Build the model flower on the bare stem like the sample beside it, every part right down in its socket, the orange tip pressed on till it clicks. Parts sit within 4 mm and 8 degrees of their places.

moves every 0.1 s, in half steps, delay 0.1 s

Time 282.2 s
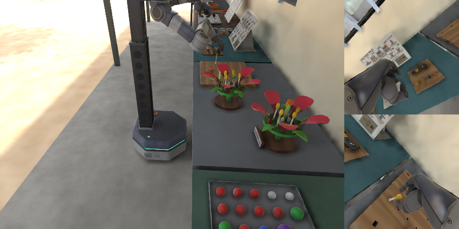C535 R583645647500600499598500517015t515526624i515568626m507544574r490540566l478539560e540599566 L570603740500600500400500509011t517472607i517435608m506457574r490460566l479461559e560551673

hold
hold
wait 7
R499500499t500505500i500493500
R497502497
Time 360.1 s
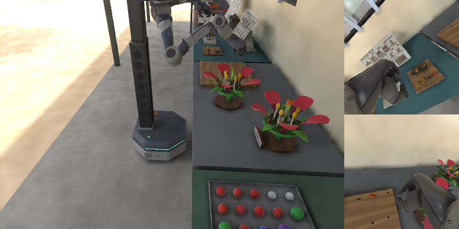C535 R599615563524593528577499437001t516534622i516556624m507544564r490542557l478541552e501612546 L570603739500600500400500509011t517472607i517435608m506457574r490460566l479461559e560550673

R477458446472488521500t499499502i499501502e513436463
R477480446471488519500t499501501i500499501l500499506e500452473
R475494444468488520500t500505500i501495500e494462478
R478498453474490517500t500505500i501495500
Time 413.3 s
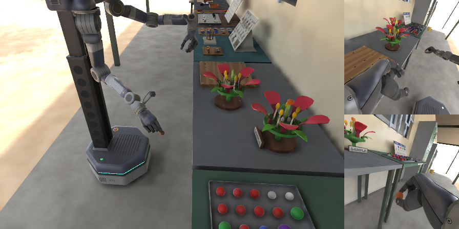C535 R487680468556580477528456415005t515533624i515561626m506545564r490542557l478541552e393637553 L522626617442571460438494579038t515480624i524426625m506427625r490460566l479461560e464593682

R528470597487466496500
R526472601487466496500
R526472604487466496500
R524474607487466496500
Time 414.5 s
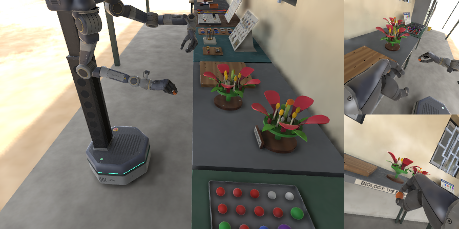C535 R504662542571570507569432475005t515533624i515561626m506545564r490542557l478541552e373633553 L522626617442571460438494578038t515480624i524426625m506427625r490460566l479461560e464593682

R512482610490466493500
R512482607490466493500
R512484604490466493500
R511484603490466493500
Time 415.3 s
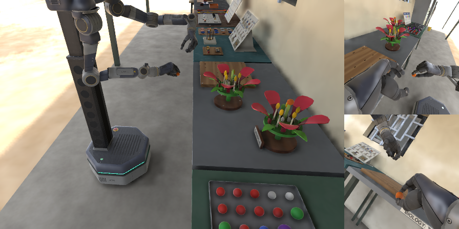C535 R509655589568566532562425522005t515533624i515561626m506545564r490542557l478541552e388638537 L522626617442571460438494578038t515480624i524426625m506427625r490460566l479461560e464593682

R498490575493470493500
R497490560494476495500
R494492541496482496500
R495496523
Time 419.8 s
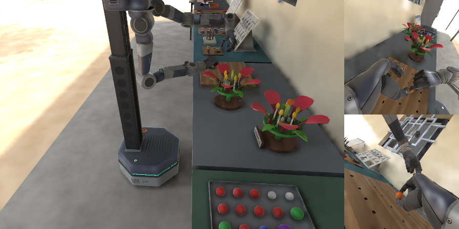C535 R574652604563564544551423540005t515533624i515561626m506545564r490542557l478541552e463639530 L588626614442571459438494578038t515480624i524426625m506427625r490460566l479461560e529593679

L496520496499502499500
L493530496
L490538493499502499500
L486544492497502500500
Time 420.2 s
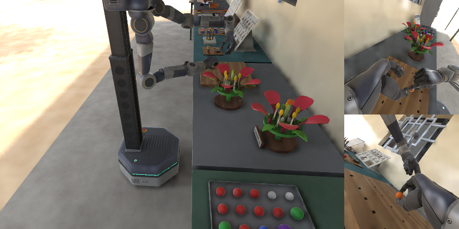C535 R574652604563564544551423540005t515533624i515561626m506545564r490542557l478541552e463639530 L588630614442571459438495578038t515480624i524426625m506427625r490460566l479461560e529596678

L483544489496502499500
L481544488
L478542485499502499500e490520496
L477538484499502499500e490518496
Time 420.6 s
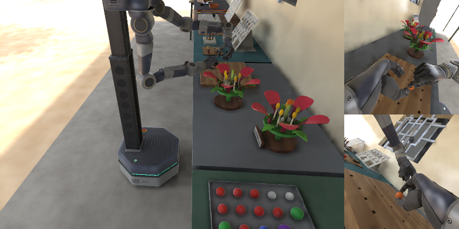C535 R574652604563564544551423540005t515533624i515561626m506545564r490542557l478541552e463639530 L585640612442570458439497579038t515480624i524426625m506427625r490460566l479461560e526602676

L477532484e487518496
L478526485e489516498
L484516491
L491508495
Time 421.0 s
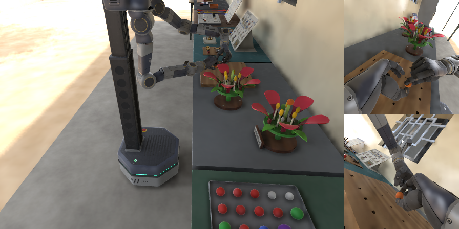C535 R574652604563564544551423540005t515533624i515561626m506545564r490542557l478541552e463639530 L580648608442570458440498580038t515480624i524426625m506427625r490460566l479461560e523605676

hold
hold
hold
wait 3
L494500497
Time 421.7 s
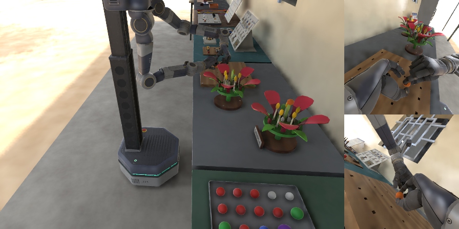C535 R574652604563564544551423540005t515533624i515561626m506545564r490542557l478541552e463639530 L579649608442570458440498580038t515480624i524426625m506427625r490460566l479461560e523606676

L493502496
L490506493
L487508493499500499500
L484510493
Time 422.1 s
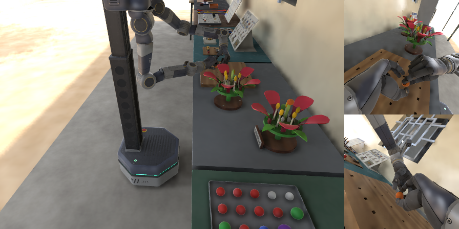C535 R574652604563564544551423540005t515533624i515561626m506545564r490542557l478541552e463639530 L578650607442570458440498580038t515480624i524426625m506427625r490460566l479461560e522607676

L486510492
L490506493
L493502496
L494500497
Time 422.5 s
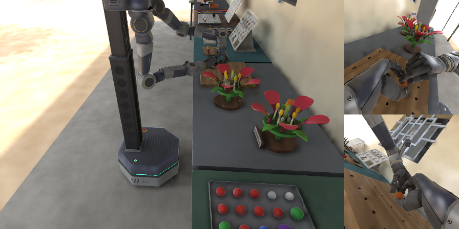C535 R574652604563564544551423540005t515533624i515561626m506545564r490542557l478541552e463639530 L576652606442570458440498580038t515480624i524426625m506427625r490460566l479461560e520609676

hold
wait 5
Lt500495500i500504500m500505500
hold
Lt500495500i500504500m500505500
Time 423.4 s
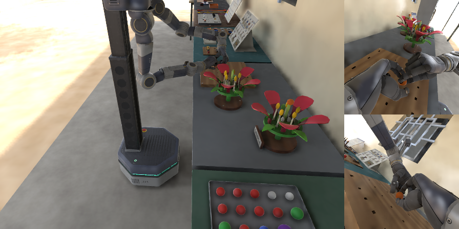C535 R574652604563564544551423540005t515533624i515561626m506545564r490542557l478541552e463639530 L576652606442570458440498580034t515478624i524428625m506429625r490460566l479461560e519609676

Lt500496500i500504500m500505500
Lt500496500i500504500m500505500
Lt500496500i500504500m500505500
Lt500496500i500504500m501500500
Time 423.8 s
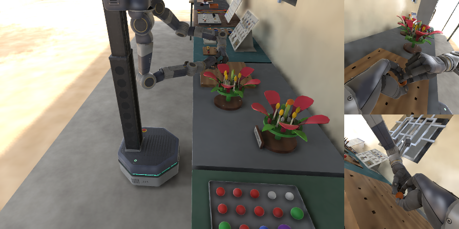C535 R574652604563564544551423540005t515533624i515561626m506545564r490542557l478541552e463639530 L576652606442570458440498580023t515472624i524434625m506435626r490460566l479461560e519609676

Lt500496500i500504500m500499500
Lt499501500i500504500
Li500505500
Lt500495499i500501500m500503499r500500499l500500499
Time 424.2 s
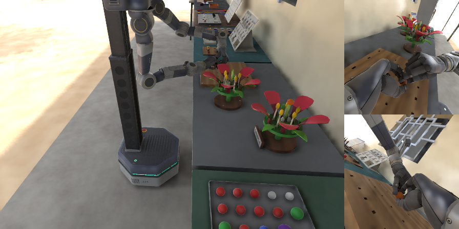C535 R574652604563564544551423540005t515533624i515561626m506545564r490542557l478541552e463639530 L576652606442570458440498580020t515471625i524437625m506434626r490460566l479461560e519609676

Lt501493499i500501499m500504499r500500497l500500498
Lm500503499l501500497
Lt500495499i499502499m500503499r500500497
Ll500499498
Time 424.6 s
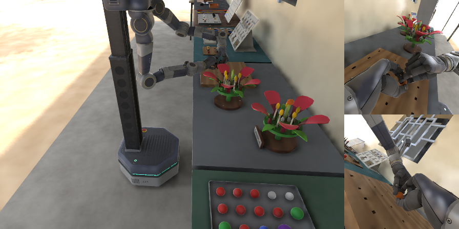C535 R574652604563564544551423539005t515533624i515561626m506545564r490542557l478541552e463639530 L576652606442570458440498580019t515470625i524437625m506435626r490460564l479461558e519609676

Lr500499498
Ll500499499
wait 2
Rt501504499i501495499
Rt501500500i500499500
Rt500498500i500501500
Rt500497500i500503500 Lr500499499l500500499
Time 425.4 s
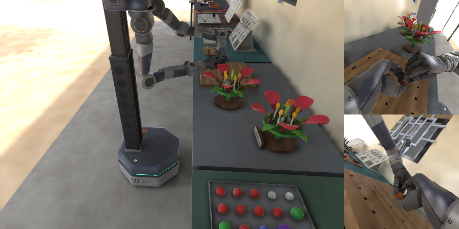C535 R574652604563564544551423540007t515531625i515562626m506545564r490542557l478541552e463639530 L576652606442570458440498580018t515470625i523437625m506435625r490459561l479460556e519609676

Rt500496500i500504500
Ri499504500
Rm500498503r500500502l500498502 Lr500500499
Rm500498504l501498503
Rm500498505r500499506l501499505
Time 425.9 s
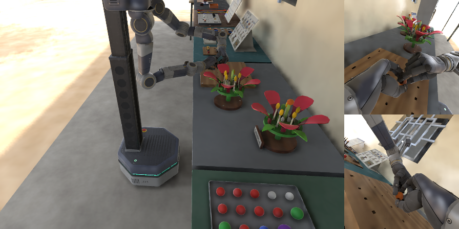C535 R574652604563564544551423540013t515528625i515567626m506544565r490542558l478541552e463639530 L576652606442570458440498580018t515470625i523437625m506435625r490458560l478460555e519609676

Ri500499499m500501507r500500504 Lt499495499m500504499
Rr500501503l500500503 Ll500500499
Rr500500502
Rm500500502l500500502 Lt500494499
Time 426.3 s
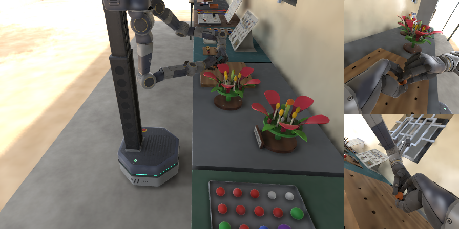C535 R574652604563564544551423540013t515527625i515567625m506543572r490542563l479539557e463639530 L576652606442570458440498580018t514470625i523438625m506435626r490458560l478460554e519609676

hold
Rr500499501
hold
Rr500499501
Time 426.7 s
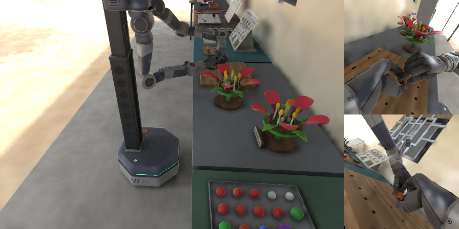C535 R574652604563564544551423540013t515527625i515566625m507543574r490540566l478539559e463639530 L576652606442570458440498580018t514470625i523438625m506435626r490458560l478460554e519609676

hold
Rr500500501
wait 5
Lt501494498i500502500r500500499
hold
hold
hold
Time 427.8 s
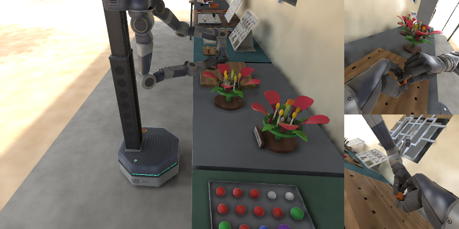C535 R574652604563564544551423540013t515527625i515566625m507543574r490540566l478539559e463639530 L576652606442570458440498580018t515470624i524438626m506435626r490459559l478460554e519609676

hold
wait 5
R497498497t500498500i500502500
R493494496
R487488491
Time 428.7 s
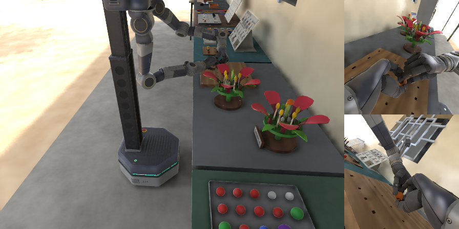C535 R574652604563564544551423539014t515527625i515567625m507543574r490540566l478539559e463639530 L576652606442570458440498580018t515470624i524438626m506435626r490459559l478460554e519609676

R480482487
R471476481
R462476479
R460480479
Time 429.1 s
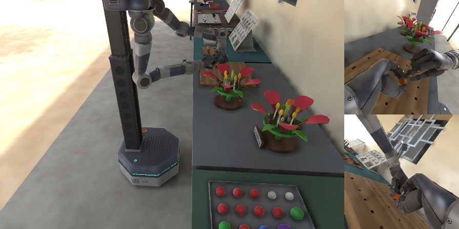C535 R569648601563564544551423539015t515526625i515568625m507543574r490540566l478539559e457639531 L576652606442570458440498580018t515470624i524438626m506435626r490459559l478460554e519609676

R460486482
R463494487 L499498499
R464502491 L499494499
R470506494 L499482499501500499500
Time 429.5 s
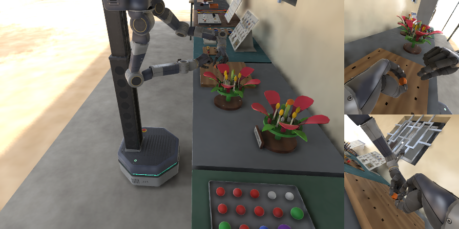C535 R561646597563564544551423540015t515526625i515568625m507543574r490540566l478539559e447637533 L576652606442570458440498580018t515470624i524438626m506435626r490459559l478460554e519609676

R479506494 L499470499
R487504496 L499454499504498496500
R493502499 L497440497505500491500e501478523
L497428494508500488500e505468527
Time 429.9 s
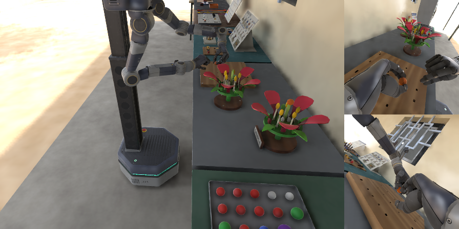C535 R557647597563564544551423540015t515526625i515568625m507543574r490540566l478539559e442635534 L576644606444573459439498580018t515470624i524438626m506435626r490459559l478460554e519608678

L498422490511500485500e511464524
L502420480514500483500e518458516
L505420469513500480500e526454508
L508420453513500480500e537448496
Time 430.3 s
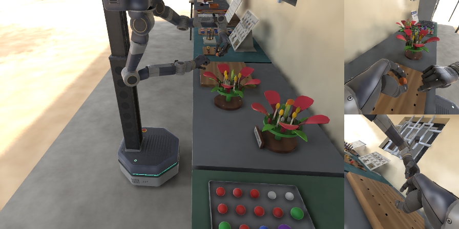C535 R557647597563564544551423540015t515526625i515568625m507543574r490540566l478539559e441635534 L577626602455583467439499580018t515470624i524438626m506435626r490459559l478460554e523597684

L512420440513500480500e549440483
L514426429515500481500e553434473
L517434423513500480500
L514448420513500480500
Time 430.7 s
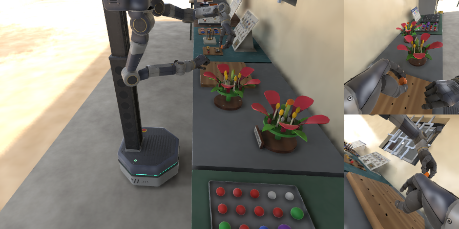C535 R557647597563564544551423540015t515526625i515568625m507543574r490540566l478539559e441635534 L581612590467591476439499579018t515470624i524438626m506435626r490459559l478460554e531587680

L511464420515500478500
L510478422515500478500
L510488422513500480500e535456439
L504496422513500480500
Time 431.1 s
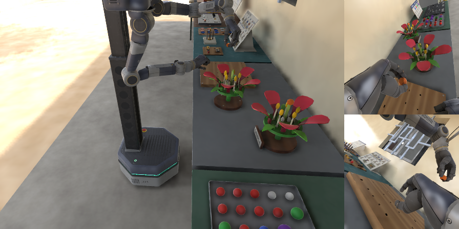C535 R557647597563564544551423539015t515526625i515568625m507543574r490540566l478539559e441635534 L585605573481597487439499579018t515470624i524438626m506435626r490459559l478460554e541576669

L501498422513500480500
L499498422512500484500
L496498425509500487500e517476426
L493500425507500490500e512480429
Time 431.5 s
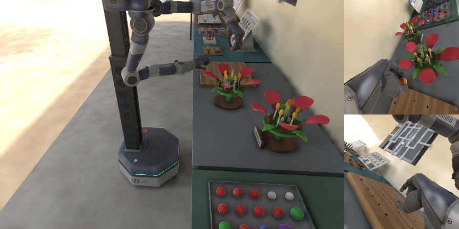C535 R557647597563564544551423539015t515526625i515568625m507543574r490540566l478539559e441636534 L586605557494600497439499580018t515470624i524438626m506435626r490459559l478460554e547568654

L490500425504500493500e507484430
L487500425e503490432
L486498427e500494432
L485498428e496496434
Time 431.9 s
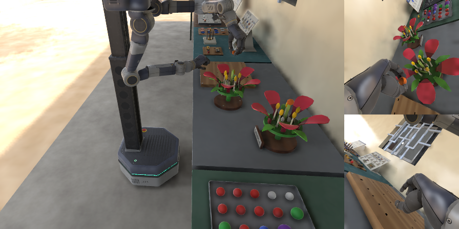C535 R557647597563564544551423539015t515526625i515568625m507543574r490540566l478539559e441635534 L585605540498600499439499580018t515469624i524438626m506435626r490459559l478460554e549564638

L480498430e493496434
L479500434e491496437
L482502440e487498444
L485508451
